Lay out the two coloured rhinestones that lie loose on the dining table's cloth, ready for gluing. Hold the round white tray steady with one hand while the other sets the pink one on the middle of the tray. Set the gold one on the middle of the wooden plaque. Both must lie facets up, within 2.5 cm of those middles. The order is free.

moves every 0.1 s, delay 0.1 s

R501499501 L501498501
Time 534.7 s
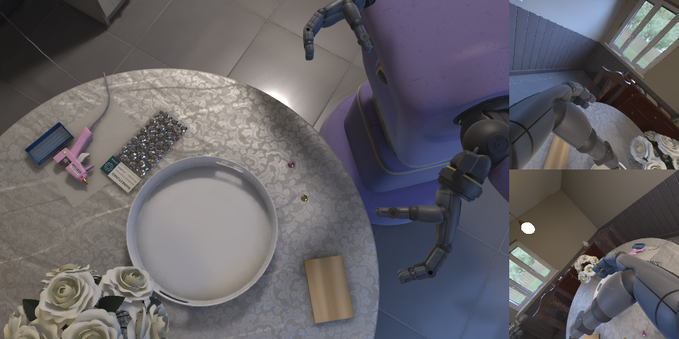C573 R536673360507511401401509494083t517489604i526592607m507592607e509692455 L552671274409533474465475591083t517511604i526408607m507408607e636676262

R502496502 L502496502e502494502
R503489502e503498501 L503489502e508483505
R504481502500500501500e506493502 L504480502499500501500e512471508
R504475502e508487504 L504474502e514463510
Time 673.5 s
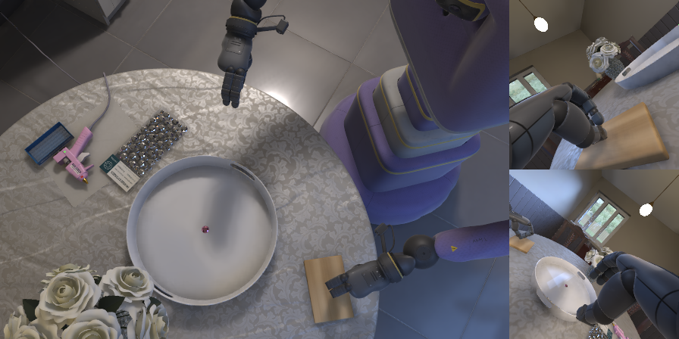C573 R488713357486587452477450417049t517508606i526573606m507573606e528654458 L543753260448581472572559538000t516477606i526464596m507464596e652708293

Li500499502m500501501
Lt501498500i500503500m500503500
hold
hold
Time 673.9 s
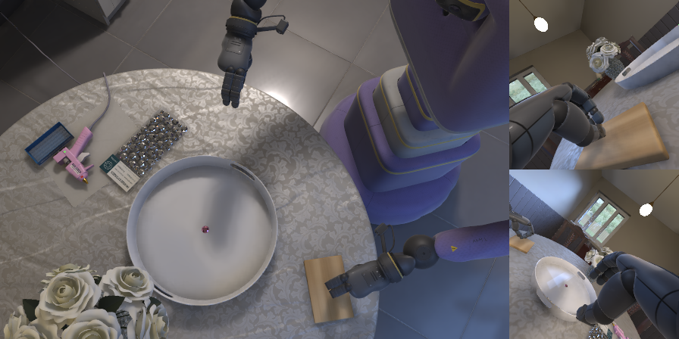C573 R488713357486587452477450417049t517508606i526573606m507573606e528654458 L543753260448581472572559538000t516475606i526462598m507462598e652708293

hold
L498498501501500499500
L495498500502500497500
L495499499503500495500
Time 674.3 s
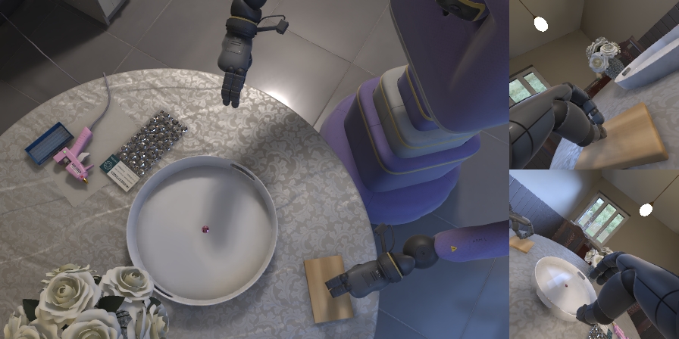C573 R488713357486587452477450417049t517508606i526573606m507573606e528654458 L542753260449581473572558538000t517476607i526464598m507464598e652707292

L495500499503500494500
L495500499503500494500
L496500499503500494500
L498500499502500495500
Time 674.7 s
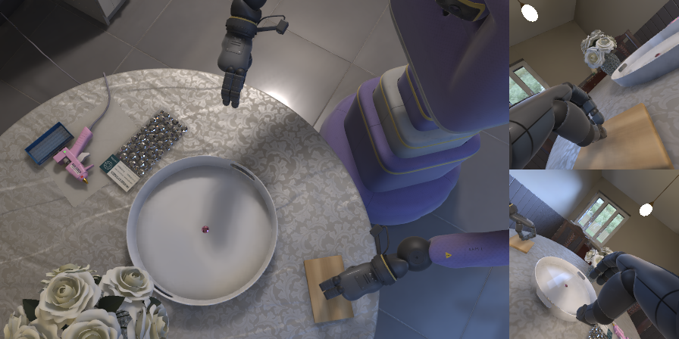C573 R488713357486587452477450417049t517508606i526573606m507573606e528654458 L540754259456586476576550541000t517476607i526464598m507464598e648702285

L499501500
L500501501501500499500
L501501501
L501501500
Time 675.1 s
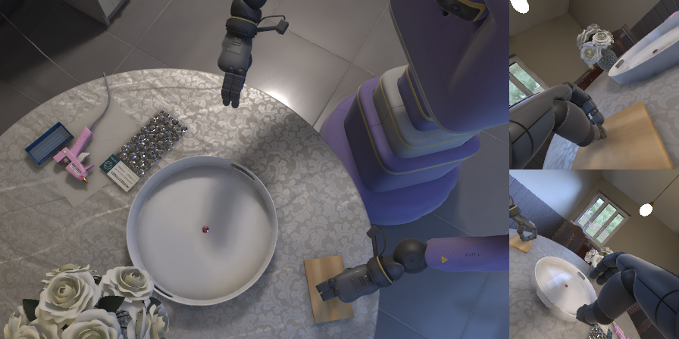C573 R488713357486587452477450417049t517508606i526573606m507573606e528654458 L539755259460589479578545542000t517476607i526464598m507464598e645699282

L501502501
L500501501
L501498501t500500499i500499500
Lt499502499m500501499
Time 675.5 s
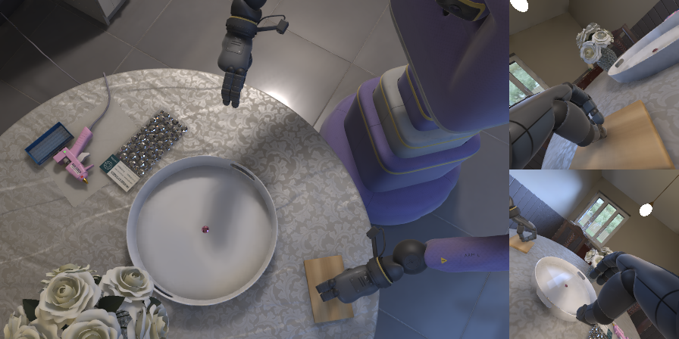C573 R488713357486587452477450417049t517508606i526573606m507573606e528654458 L539756258460589479578545542000t517476607i526464598m507464598e645700282

hold
Li500499500m500501499
Lt499499499m500502499
Lt499497500i500498501
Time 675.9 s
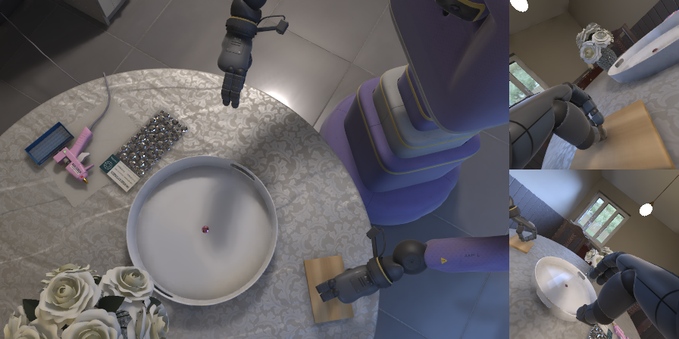C573 R488713357486587452477450417049t517508606i526573606m507573606e528654458 L539755258460589479579545542000t516478606i526464597m507464597e645700282

Lt498496500i500495503m500496503
Lt498496500m500495503
Li500495503m500495503
Li500496503m500496503
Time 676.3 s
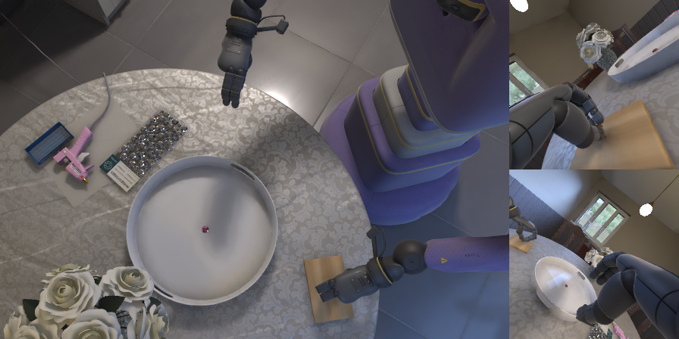C573 R488713357486587452477450417049t517508606i526573606m507573606e528654458 L539755258460589479579545542000t515476606i526461599m507461599e645700282

Lt500498500i500498502m500498502
Lt501499500i500501501m500500501
Lt502499500i500502500m500502500
Lt503500500i500504499m500504499
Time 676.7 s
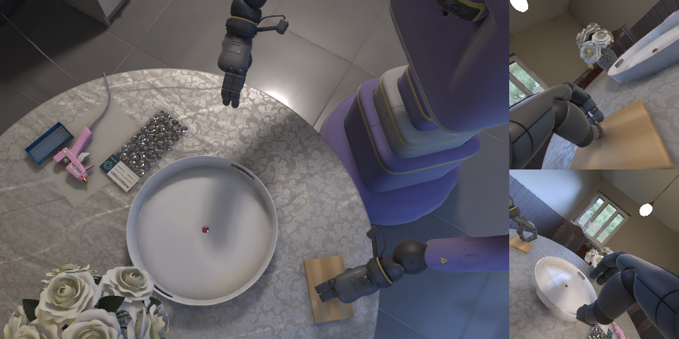C573 R488713357486587452477450417049t517508606i526573606m507573606e528654458 L539755258460589479579545542001t515474606i526458602m507458602e645700282

Li500505498m500505498
Li500505497m500504497
Li500502498m500502498
Li500500499m500499499
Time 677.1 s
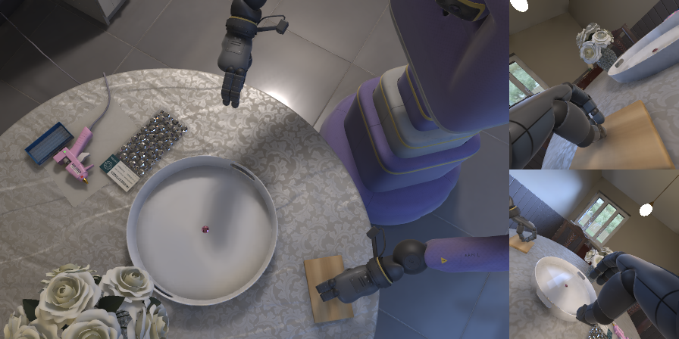C573 R488713357486587452477450417049t517508606i526573606m507573606e528654458 L539755258460589479579545542000t517476606i526462601m507462601e645700282

Lt499498499i500498500m500497500
L501498502499501501500t498498500i500497501m500497501
L504496502499503502500
L508494502499506504500t499499500i500500501m500500501
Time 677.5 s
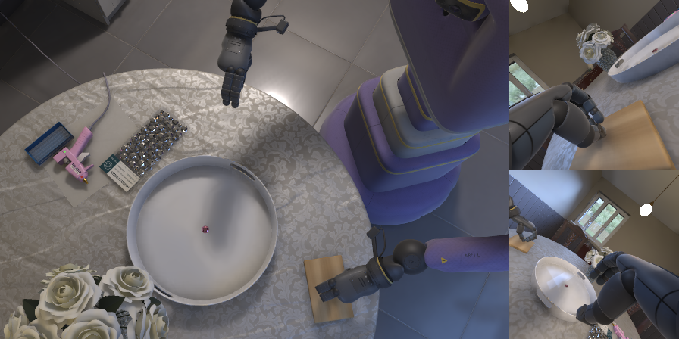C573 R488713357486587452477450417049t517508606i526573606m507573606e528654458 L539755259459589479579546542000t517475606i526460600m507460600e645700282

L512494502498509506500t500498500i500502501
L517496503497511508500t501498500i500503500m500502500
L520497503497512508500m500502500
L522499503497511507500
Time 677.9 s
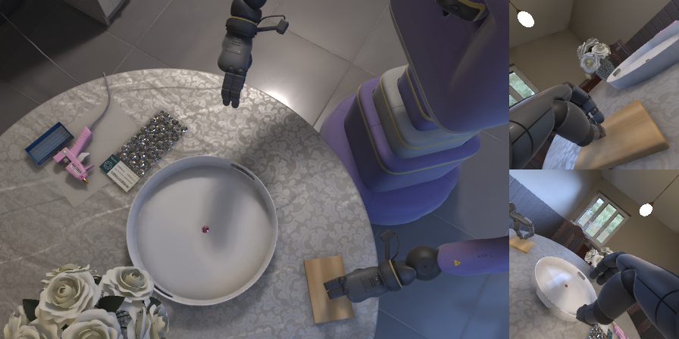C573 R488713357486587452477450417049t517508606i526573606m507573606e528654458 L544754260450585482579553530000t516475606i526460602m507460602e652702286

L520500503497509506500t500498500i500502499m500501499
L515502503498507504500i500500499m500499500
L509503502499504503500t499497500i500498500m500497500
L504504501500502502500
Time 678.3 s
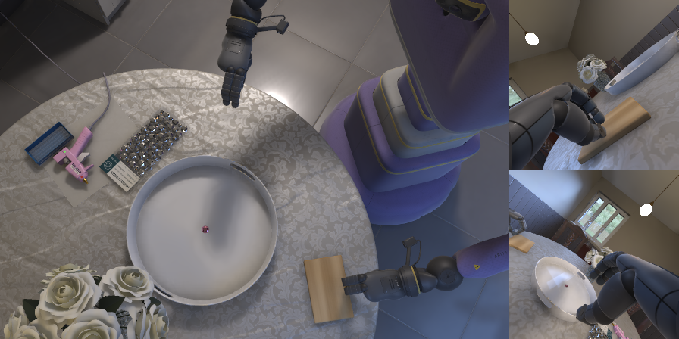C573 R488713357486587452477450417049t517508606i526573606m507573606e528654458 L551754261441580487578561517000t517475607i526461601m507461601e659707295

L501504501
L500502500
hold
hold
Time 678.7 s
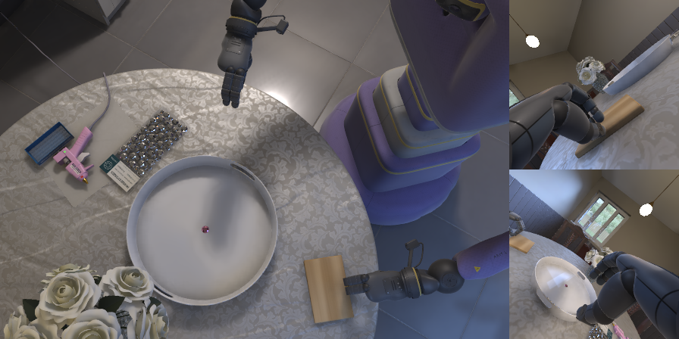C573 R488713357486587452477450417049t517508606i526573606m507573606e528654458 L552756261439579488577562515000t516473607i526458602m507458602e658709298

hold
hold
Lt501504500i500505497m500505497
Lt504504500
Lt506503499
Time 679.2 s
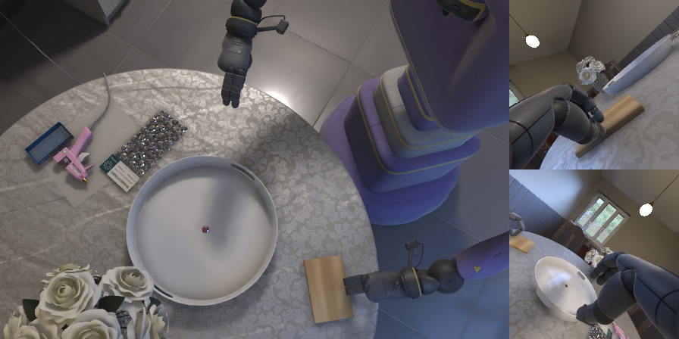C573 R488713357486587452477450417049t517508606i526573606m507573606e528654458 L552756261439579488577562515000t517475607i526460601m507460601e658709298

Lt505504499i500502498m500502498
Lt503505500i500502499m500502499
Lt498509500i500503498m500503498
Lt495508500
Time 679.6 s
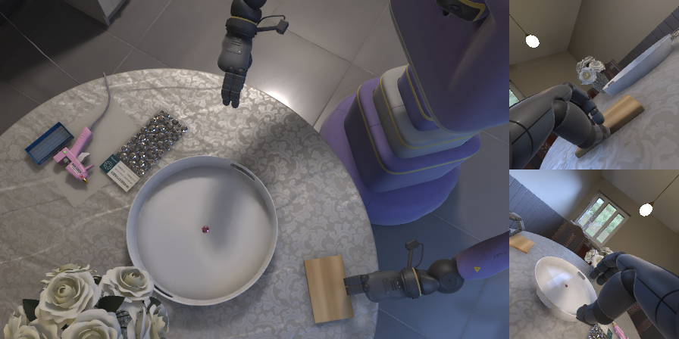C573 R488713357486587452477450417049t517508606i526573606m507573606e528654458 L552756261439579488577562515001t522480606i526464598m507464598e658709298

Lt494508500
Lt495508499
Lt498505500
hold
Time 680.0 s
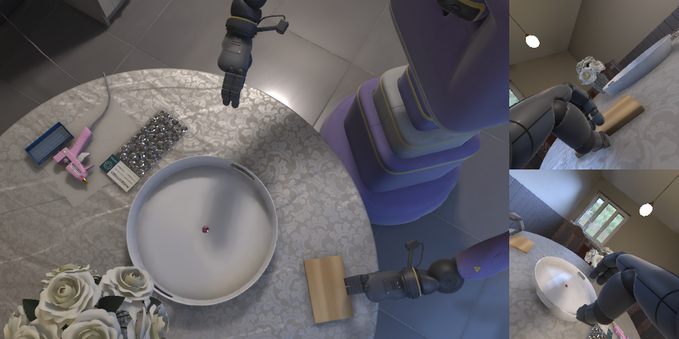C573 R488713357486587452477450417049t517508606i526573606m507573606e528654458 L552756261439579488577562515008t516489606i526466597m507466597e658709298

Lt500501500
hold
Lt500496500i500504496m500504496
hold
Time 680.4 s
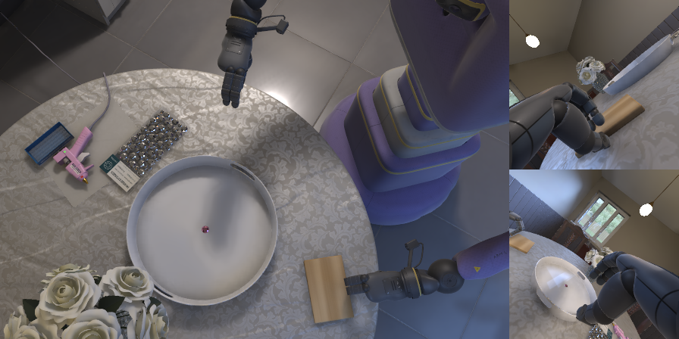C573 R488713357486587452477450417049t517508606i526573606m507573606e528654458 L552756261439579488577562515007t516489606i526466597m507466597e658709298

Lt500496500i500504496m500504496
Lt501495500i500503497m500504496
Lt501497500i500502497
Lm500503497
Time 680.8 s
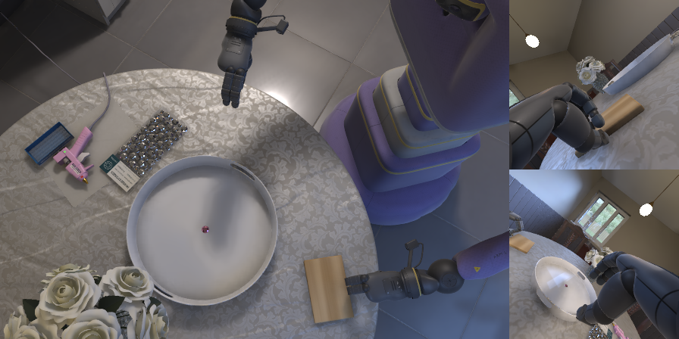C573 R488713357486587452477450417049t517508606i526573606m507573606e528654458 L552756261440579488577562515000t516484606i526471592m507471592e658709298

Li500501498m500502497
hold
Li500500498
Lm500501498
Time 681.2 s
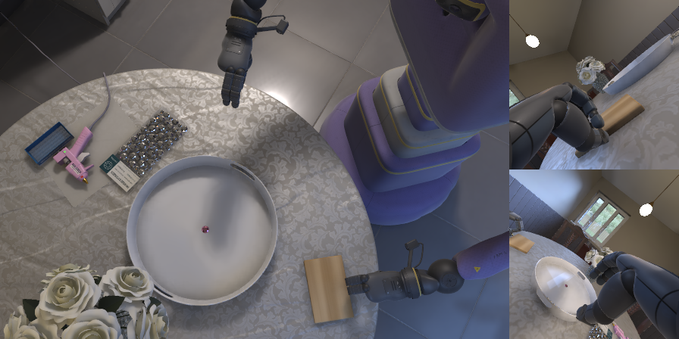C573 R488713357486587452477450417049t517508606i526573606m507573606e528654458 L552756261439579488577562515000t517483606i526473589m507473589e658709298

Lm500501498
Lt500498501i500500499m500501498
Li500500499m500501498
Lt499499500i500500498
Lt499502500m500501498
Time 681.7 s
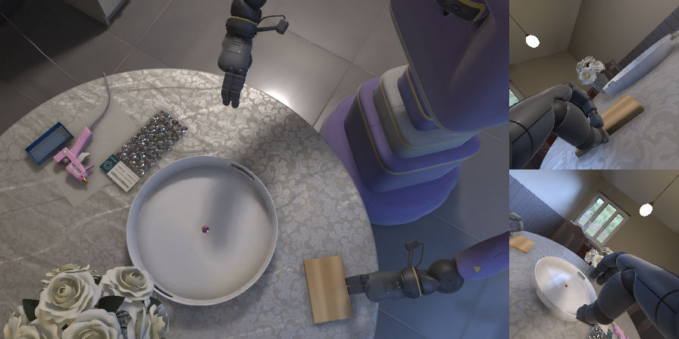C573 R488713357486587452477450417049t517508606i526573606m507573606e528654458 L552756261439579488577562515000t517482607i526473587m507473587e658709298

Lt498505499
Lt499505499
Lt500501499
Lt501498500
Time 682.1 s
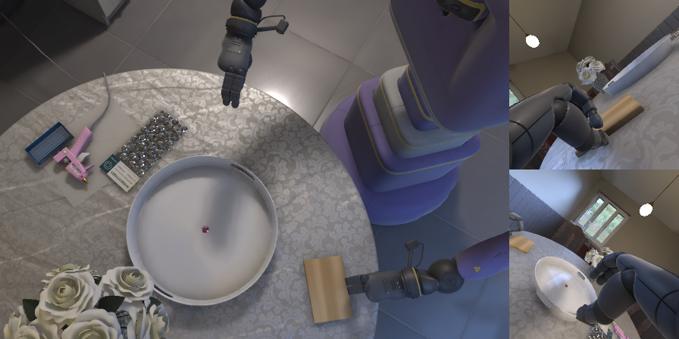C573 R488713357486587452477450417049t517508606i526573606m507573606e528654458 L552756261439579488577562515000t515486606i526473585m507473585e658709298

Lt501497500
hold
hold
hold
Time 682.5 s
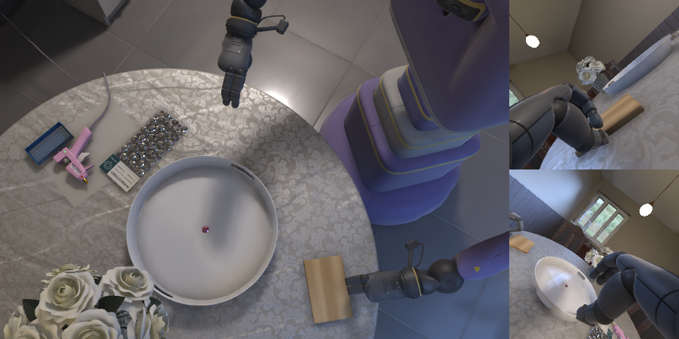C573 R488713357486587452477450417049t517508606i526573606m507573606e528654458 L552756261439579488577562515000t516484606i526473585m507473585e658709298

hold
hold
hold
hold
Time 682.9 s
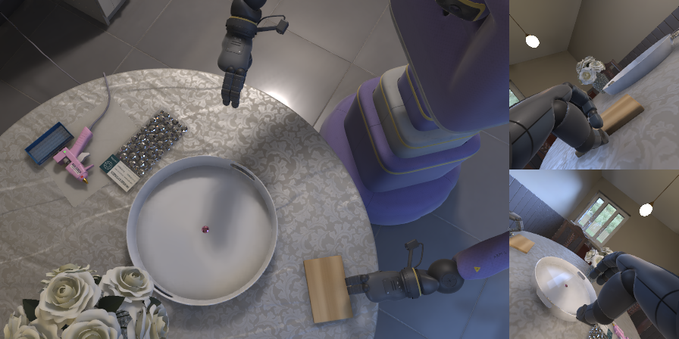C573 R488713357486587452477450417049t517508606i526573606m507573606e528654458 L552756261439579488577562515000t516484606i526473585m507473585e658709298

hold
hold
hold
hold
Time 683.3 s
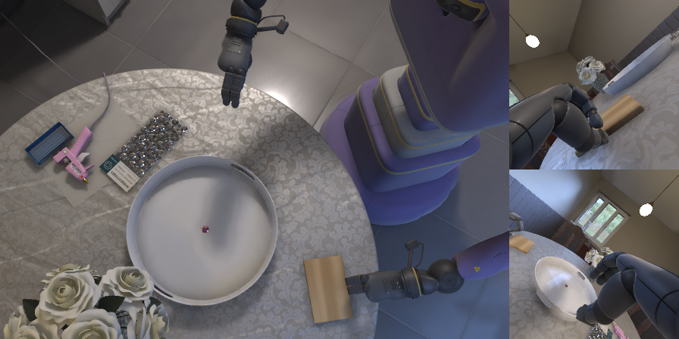C573 R488713357486587452477450417049t517508606i526573606m507573606e528654458 L552756261439579488577562515000t516484606i526473585m507473585e658709298

hold
hold
hold
hold
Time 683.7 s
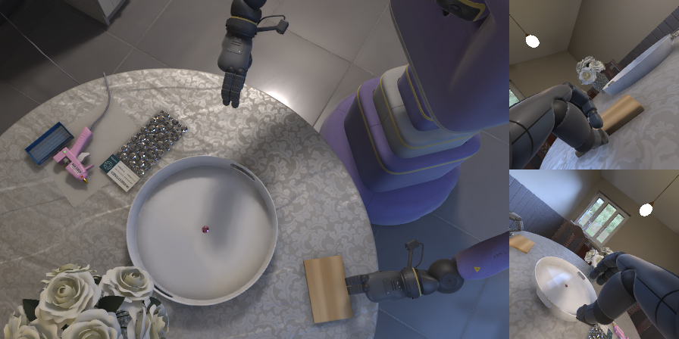C573 R488713357486587452477450417049t517508606i526573606m507573606e528654458 L552756261439579488577562515000t516484606i526473585m507473585e658709298

hold
hold
hold
hold
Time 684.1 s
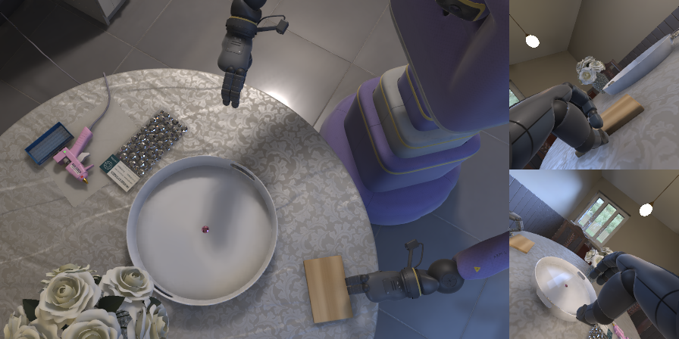C573 R488713357486587452477450417049t517508606i526573606m507573606e528654458 L552756261439579488577562515000t516484606i526473585m507473585e658709298

hold
hold
hold
Lt501494500
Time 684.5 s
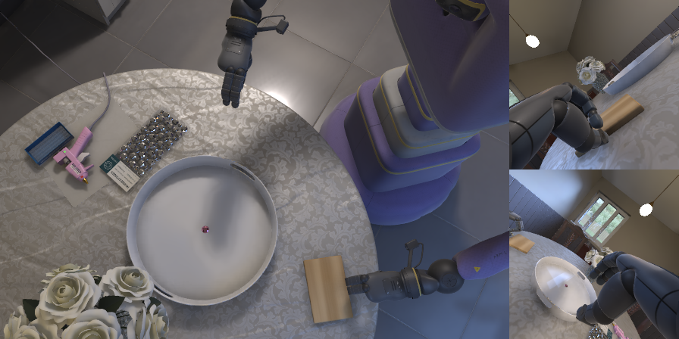C573 R488713357486587452477450417049t517508606i526573606m507573606e528654458 L552756261439579488577562515000t516484606i526473585m507473585e658709298

hold
Lt500494500
hold
hold
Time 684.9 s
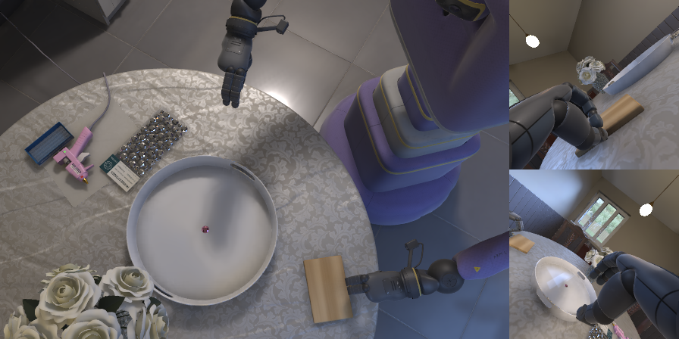C573 R488713357486587452477450417049t517508606i526573606m507573606e528654458 L552756261439579488577562515000t517480606i526473586m507473586e658709298

hold
hold
hold
hold
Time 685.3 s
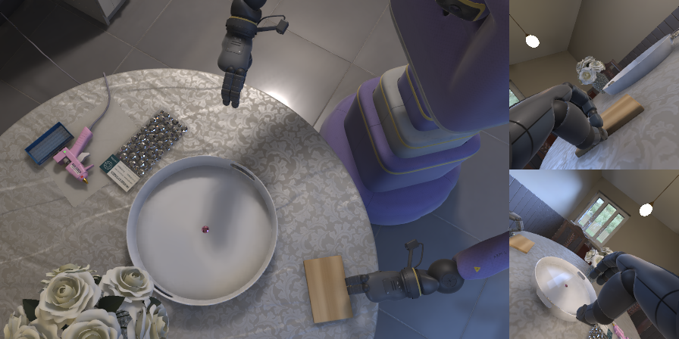C573 R488713357486587452477450417049t517508606i526573606m507573606e528654458 L552756261439579488577562515000t516479606i526473586m507473586e658709298

hold
hold
hold
hold
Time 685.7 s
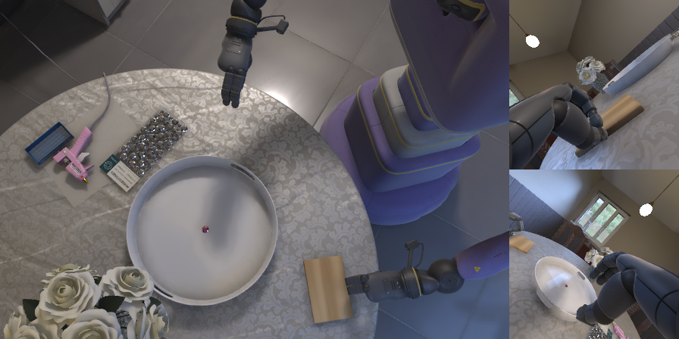C573 R488713357486587452477450417049t517508606i526573606m507573606e528654458 L552756261439579488577562515000t516479606i526473586m507473586e658709298

hold
hold
hold
hold
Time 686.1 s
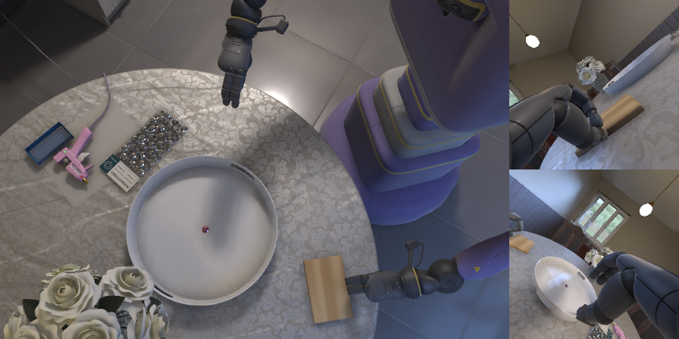C573 R488713357486587452477450417049t517508606i526573606m507573606e528654458 L552756261439579488577562515000t516479606i526473586m507473586e658709298

hold
hold
hold
hold
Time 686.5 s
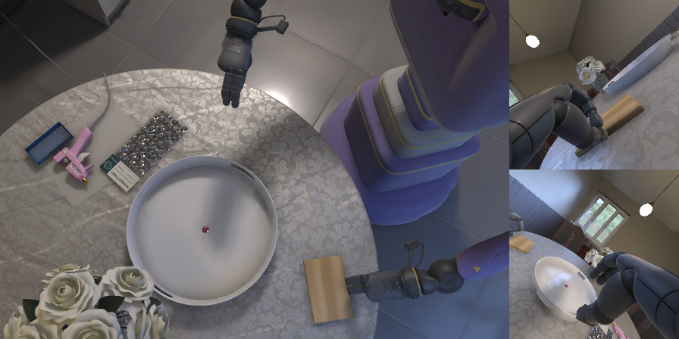C573 R488713357486587452477450417049t517508606i526573606m507573606e528654458 L552756261439579488577562515000t516479606i526473586m507473586e658709298

hold
hold
hold
hold
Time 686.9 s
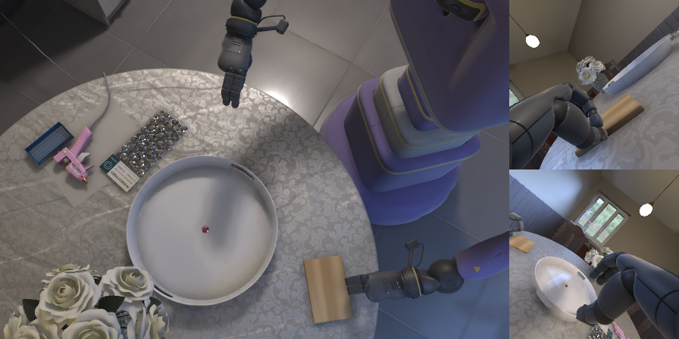C573 R488713357486587452477450417049t517508606i526573606m507573606e528654458 L552756261439579488577562515000t516479606i526473586m507473586e658709298

hold
hold
hold
hold
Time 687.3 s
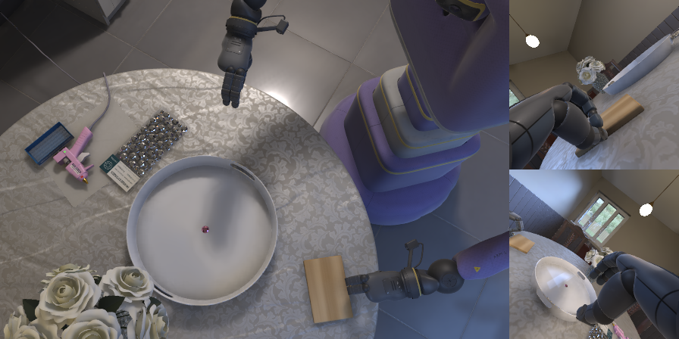C573 R488713357486587452477450417049t517508606i526573606m507573606e528654458 L552756261439579488577562515000t516479606i526473586m507473586e658709298

hold
hold
hold
hold
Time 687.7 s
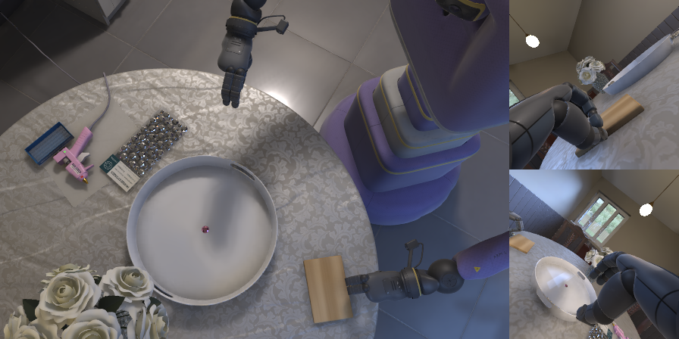C573 R488713357486587452477450417049t517508606i526573606m507573606e528654458 L552756261439579488577562515000t516479606i526473586m507473586e658709298

hold
hold
hold
hold
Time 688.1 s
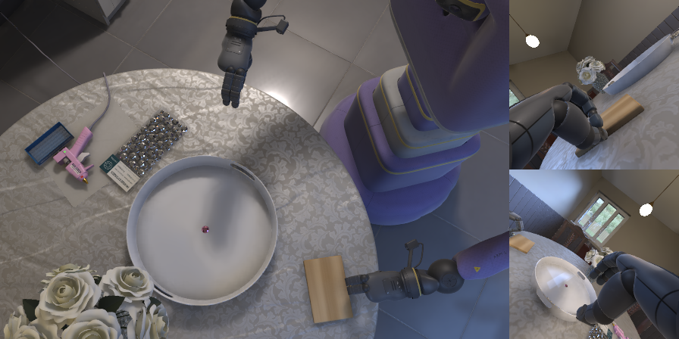C573 R488713357486587452477450417049t517508606i526573606m507573606e528654458 L552756261439579488577562515000t516479606i526473586m507473586e658709298

hold
Lt500494499i500496504m500496504
hold
Li500496504m500496504
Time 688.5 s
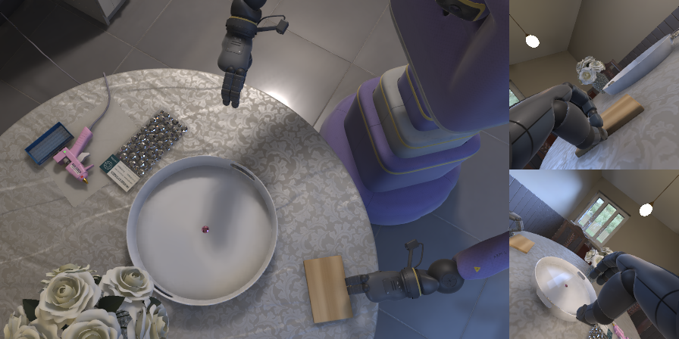C573 R488713357486587452477450417049t517508606i526573606m507573606e528654458 L552756261439579488577562515000t516479606i526472586m507472586e658709298

Li500497503m500498503
Li500498503
Lm500499502
Lt500498500i500498502m500499502
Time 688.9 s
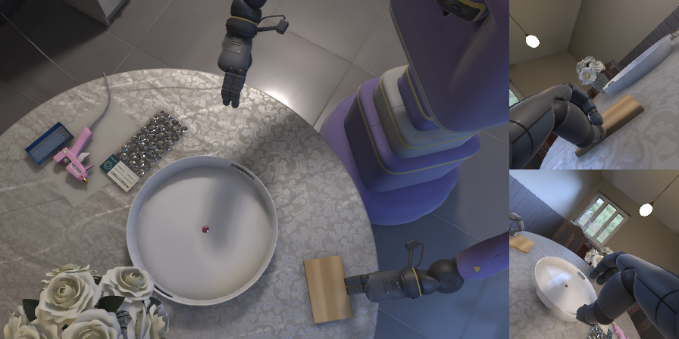C573 R488713357486587452477450417049t517508606i526573606m507573606e528654458 L552756261439579488577562515000t517475606i526469590m507469590e658709298

Lt500497500i500497503m500499502
Lt500496500i500497503m500498502
Li500497503m500499502
Lt500499500
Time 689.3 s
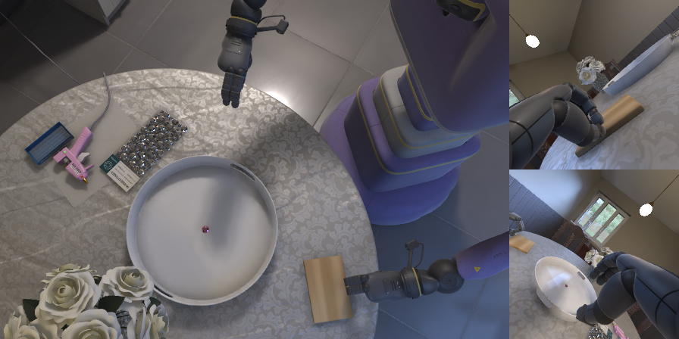C573 R488713357486587452477450417049t517508606i526573606m507573606e528654458 L552756261439579488577562515000t516474606i526467592m507467592e658709298

Lm500501501
Li500499502m500501501
hold
Lm500501501
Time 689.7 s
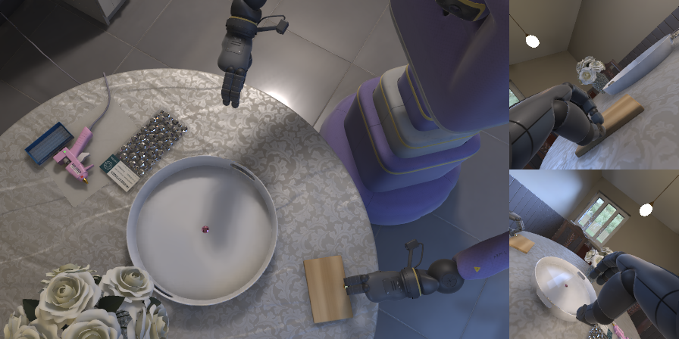C573 R488713357486587452477450417049t517508606i526573606m507573606e528654458 L552756261439579488577562515000t516474606i526466594m507466594e658709298

Li500499502m500500502
Lm500499502
hold
Li500499501
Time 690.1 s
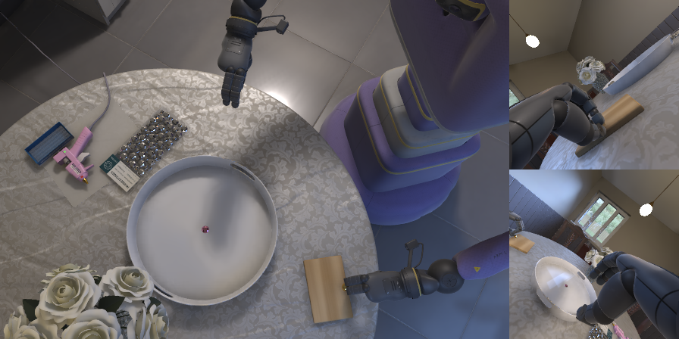C573 R488713357486587452477450417049t517508606i526573606m507573606e528654458 L552756261439579488577562515000t516474606i526466596m507466596e658709298

hold
hold
L500499501500500495500
L500500501501500491500
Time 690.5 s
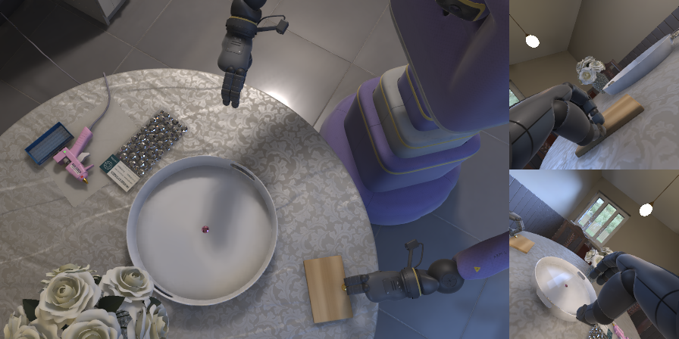C573 R488713357486587452477450417049t517508606i526573606m507573606e528654458 L552756261439579488577562515000t516474606i526466596m507466596e658709298

L500501501502500490500
L499502502502500489500
L498501502502501489500
L500501500502500490500
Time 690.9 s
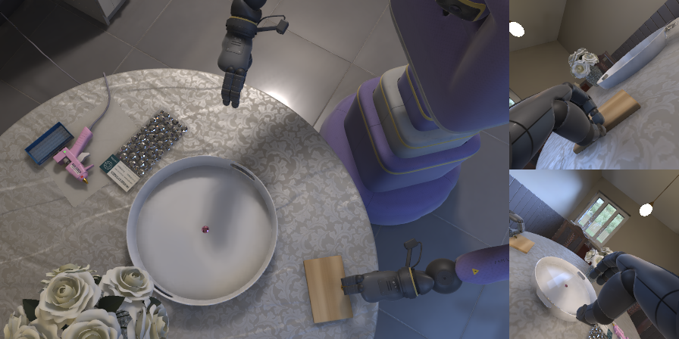C573 R488713357486587452477450417049t517508606i526573606m507573606e528654458 L552758261452587490585550517000t516474606i526466596m507466596e657699284

L501500500501500494500
hold
hold
L501497501500500500500
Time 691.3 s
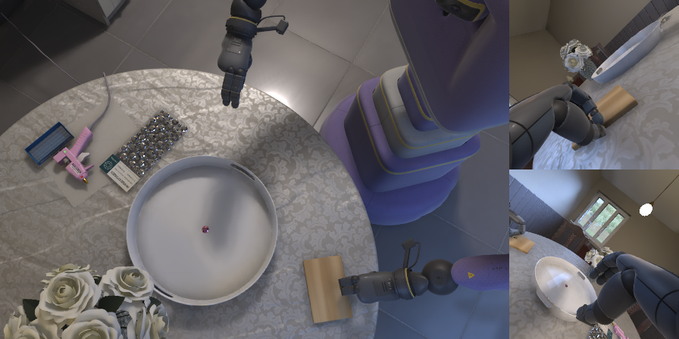C573 R488713357486587452477450417049t517508606i526573606m507573606e528654458 L552759261460591492589541518000t516474606i526465596m507466596e654691276

hold
hold
L504497502
L508494502
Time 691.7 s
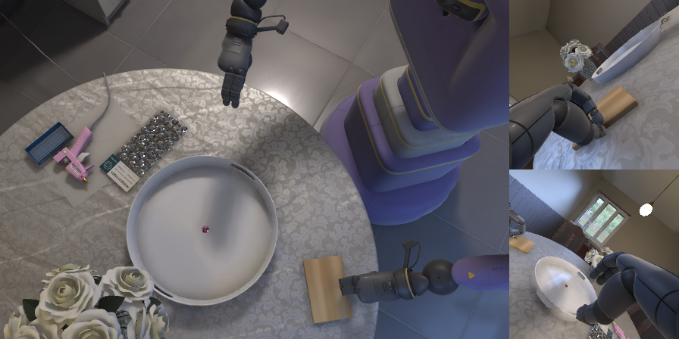C573 R488713357486587452477450417049t517508606i526573606m507573606e528654458 L552758261460591492590541518000t516474606i526465596m507465596e654690276

L512492502
L514491503
L513490503
L510491502
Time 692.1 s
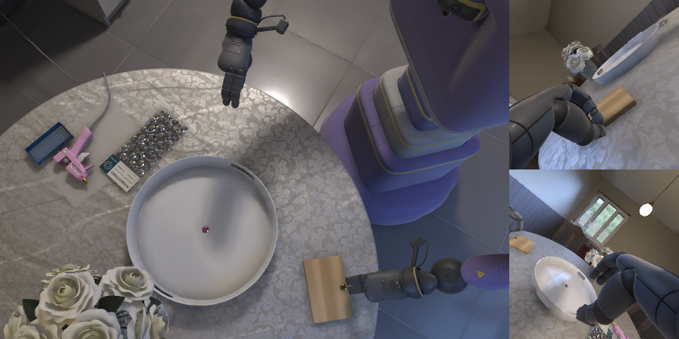C573 R488713357486587452477450417049t517508606i526573606m507573606e528654458 L556756262460591492590541518000t516474606i526465596m507465596e658688275

L506494502
hold
hold
hold
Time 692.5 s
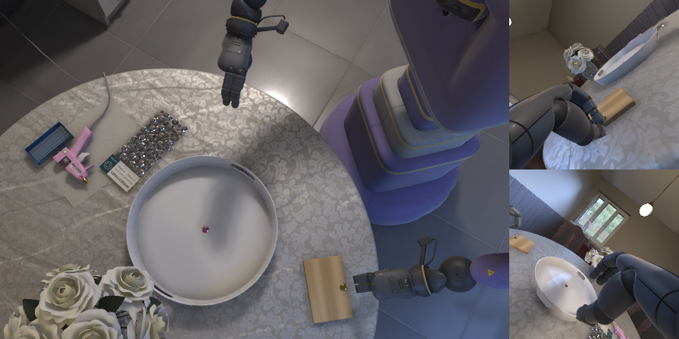C573 R488713357486587452477450417049t517508606i526573606m507573606e528654458 L559754262460591492590541518000t516474606i526465596m507465596e661686275

Lt512513499i500486508m500486508
Lt511524499
Lt510526500i500485508m500485508
Lt509517500i500491504m500491504
Lt508512498
